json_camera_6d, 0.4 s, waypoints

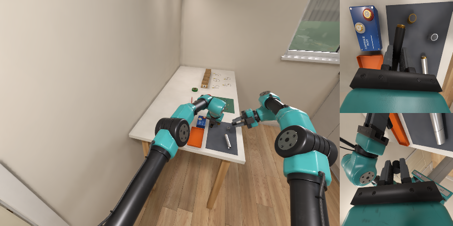R 383 58 861, -83 36 43, 42 90 6, 19. L 295 57 999, 14 49 86, 87 35 -35, 19. Camera 717, 0 -81 -59
{"right": {"position": [0.383, 0.058, 0.861], "rotation": [0.362, -0.232, 0.903, 0.423, 0.904, 0.062], "gripper": 0.019}, "left": {"position": [0.295, 0.057, 0.999], "rotation": [0.475, -0.796, 0.374, 0.868, 0.354, -0.348], "gripper": 0.019}}

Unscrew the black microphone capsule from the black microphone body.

{"right": {"position": [0.384, 0.058, 0.862], "rotation": [0.403, -0.291, 0.868, 0.562, 0.827, 0.016], "gripper": 0.000}, "left": {"position": [0.301, 0.087, 1.028], "rotation": [0.277, -0.837, 0.473, 0.953, 0.177, -0.245], "gripper": 0.000}}
